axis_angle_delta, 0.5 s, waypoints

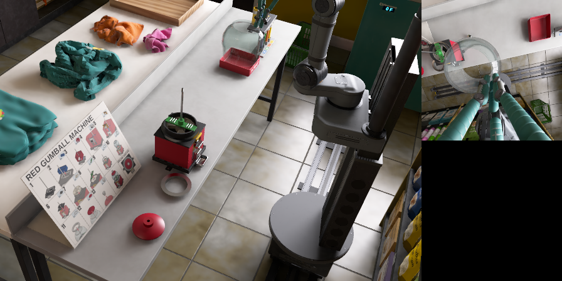R 450 -67 502, 14 -4 -99, 34 -94 8, 8. Base. Camera 285 1559 1362, 13 -72 -68, -96 -25 8

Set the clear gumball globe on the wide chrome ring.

position: 0.1 0.1 0.1; rotation: 0.28 -0.96 -0.08 0.2; gripper: 0.0
base: 2.4 14.5 0.1
